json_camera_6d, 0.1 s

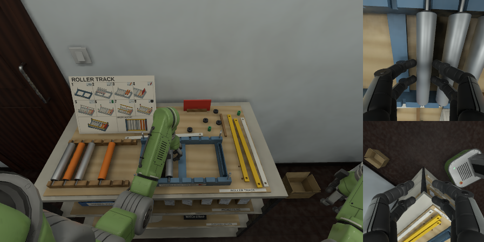R 512 264 604, 0 68 73, -72 51 -48, 34, tips 18 -25 147, 18 24 146, -18 24 146, -18 -24 146. L -53 160 821, 0 67 74, -100 3 -2, 29, tips 18 24 145, 18 -21 145, -18 -21 145, -18 23 146. Base. Head 14 47. Camera 1647, 0 -68 -73
{"right": {"position": [0.512, 0.264, 0.604], "rotation": [0.697, 0.526, -0.487, -0.717, 0.510, -0.476], "gripper": 0.034, "thumb": [0.018, -0.025, 0.147], "index": [0.018, 0.024, 0.146], "middle": [-0.018, 0.024, 0.146], "ring": [-0.018, -0.024, 0.146]}, "left": {"position": [-0.053, 0.160, 0.821], "rotation": [0.032, 0.741, -0.671, -0.999, 0.025, -0.019], "gripper": 0.029, "thumb": [0.018, 0.024, 0.145], "index": [0.018, -0.021, 0.145], "middle": [-0.018, -0.021, 0.145], "ring": [-0.018, 0.023, 0.146]}, "base": [0.000, 0.000, 0.000], "head": [0.244, 0.822]}

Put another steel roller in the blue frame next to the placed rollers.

{"right": {"position": [0.512, 0.265, 0.604], "rotation": [0.697, 0.526, -0.487, -0.717, 0.511, -0.475], "gripper": 0.034, "thumb": [0.018, -0.025, 0.147], "index": [0.018, 0.025, 0.146], "middle": [-0.018, 0.025, 0.146], "ring": [-0.018, -0.025, 0.146]}, "left": {"position": [-0.069, 0.144, 0.803], "rotation": [0.033, 0.742, -0.670, -0.999, 0.027, -0.019], "gripper": 0.028, "thumb": [0.018, 0.023, 0.145], "index": [0.018, -0.022, 0.145], "middle": [-0.018, -0.022, 0.145], "ring": [-0.018, 0.022, 0.145]}, "base": [0.000, 0.000, 0.000], "head": [0.244, 0.822]}
